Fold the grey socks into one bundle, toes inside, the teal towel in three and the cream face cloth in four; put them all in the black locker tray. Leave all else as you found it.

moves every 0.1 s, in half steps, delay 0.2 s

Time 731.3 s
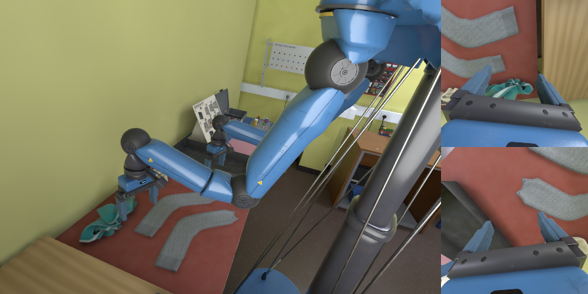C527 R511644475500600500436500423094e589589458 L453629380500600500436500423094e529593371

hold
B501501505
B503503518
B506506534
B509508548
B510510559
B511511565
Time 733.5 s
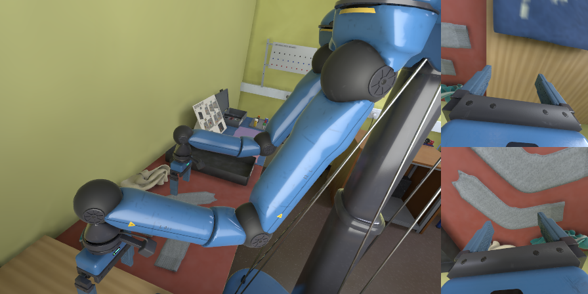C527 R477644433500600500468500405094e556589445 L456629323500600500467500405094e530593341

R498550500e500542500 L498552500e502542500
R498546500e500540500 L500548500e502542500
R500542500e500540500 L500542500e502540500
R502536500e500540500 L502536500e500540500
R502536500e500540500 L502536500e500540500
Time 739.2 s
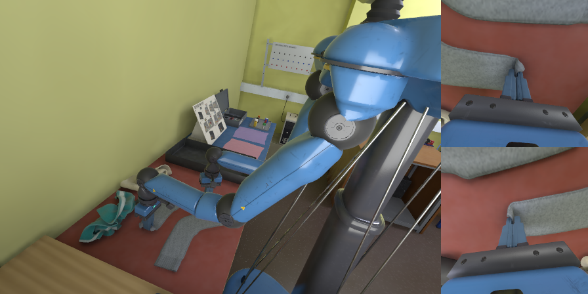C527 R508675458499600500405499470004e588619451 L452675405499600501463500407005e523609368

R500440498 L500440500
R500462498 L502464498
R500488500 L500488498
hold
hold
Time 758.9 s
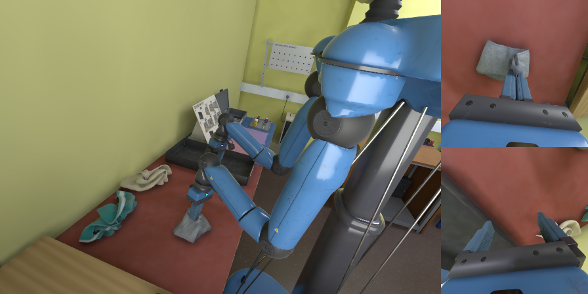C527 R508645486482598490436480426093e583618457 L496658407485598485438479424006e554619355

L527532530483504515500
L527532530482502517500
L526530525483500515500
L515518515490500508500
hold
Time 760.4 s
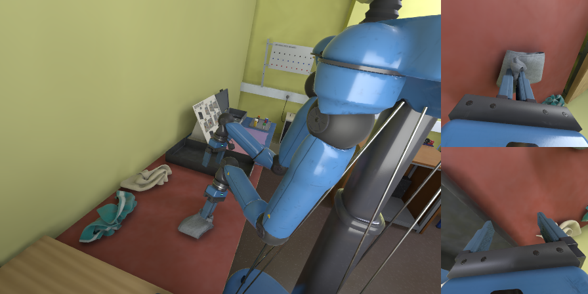C527 R508645486482598490436481426093e583618457 L506667418469588465441453434013e554617364

L507472505516502493500
L505464505523502488505
L500458500527500487500
L493456493527500487500
L480460480522502490500
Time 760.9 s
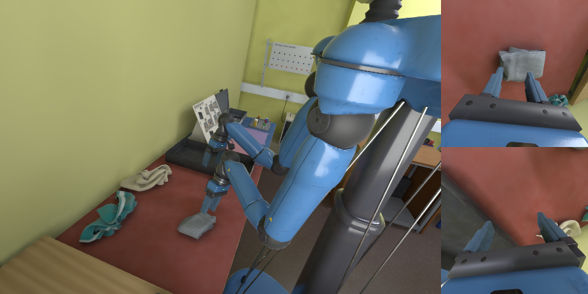C527 R508645486482598490436480426093e583618457 L508660420475594479438467429048e555618361

L464464466518502493500
L447470449511500496500
L435476436506500499503
L429480429502500502500
L427480428
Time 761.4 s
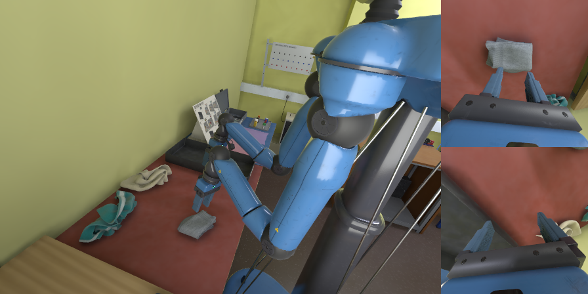C527 R508645486482598490436480426093e583618457 L500650413481598496436484425048e556619354

R501500496500498500500 L428480431499498504500
R498500489502494500500 L433482436
R496502477502486500500 L443486448502496502500
R497504465502480498500 L453486460504496503500
R495506452504474499500 L465488473503494505500
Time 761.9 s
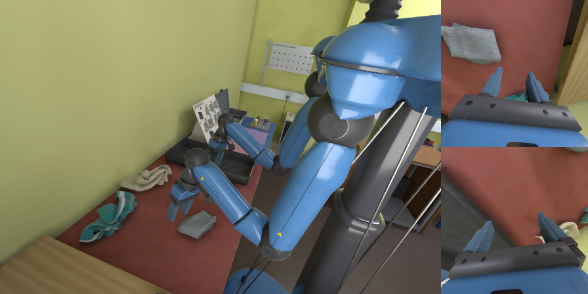C527 R507645484483598490438481423093e583618457 L479644393480598498436485424051e553619353

R495506444504468499500 L473490484503492505503
R494508440504464499500 L480490490504490503500
R492508437504462499500 L481490492505490503500
R492508435504462499500 L481492492505492503500
R492508435504462499500 L482492490505492503500
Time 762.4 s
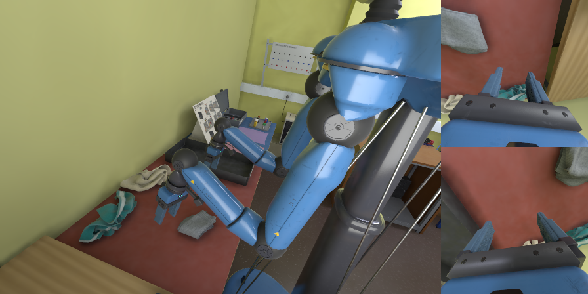C527 R506647470487599489463485408093e584618454 L471641387477597500442487419052e549618354

R492508435504462499500 L483492493505492503500
R492508435504462499500 L481490492505492503500
R492508437504462499500 L481490492505490503500
R492508437504462499500 L481492492505490503503
R494508436504462499500 L482492490506492501500
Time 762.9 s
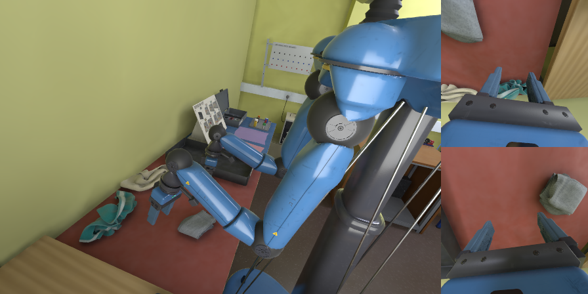C527 R504650452492599491499490400093e583618452 L466639384474597504449490414054e547618354

R492506435504462499500 L484490491508492502500
R492506437504464499500 L483490493507492504500
R492508435506464499500 L481492492505492503500
R492508435504462499500 L481492492505490503500
R492506435504462499500 L481490492505490503500
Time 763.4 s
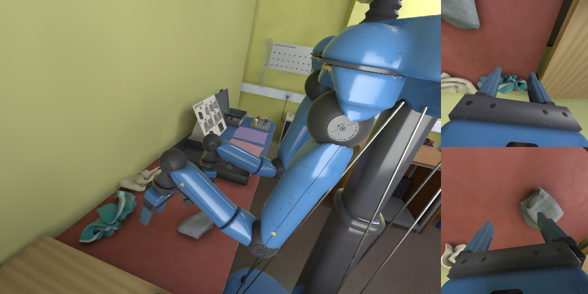C527 R502652434497600494534495406093e579618449 L461637382472596508457494410057e545618354

R492508437504462499500 L483490493505492503503
R492508435504462499500 L483492493505492503500
R494508436504462499500 L482492490505492503500
R493506442504466499500 L483492493506492501500
R495504464502480498500 L491494496
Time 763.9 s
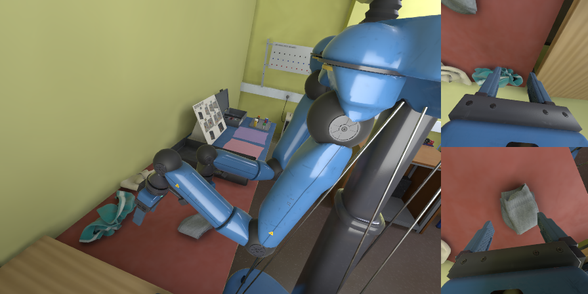C527 R499654416499600498565499424093e573616443 L456635380468594510465498406057e542617354

R498500487
hold
hold
hold
hold
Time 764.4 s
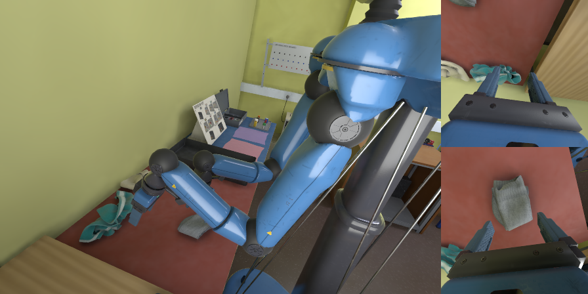C527 R499655410500600500574500433093e570615440 L454634379468594511467500405060e540617354

R500500500
hold
hold
R502520502500496500500
R501540504500494500500
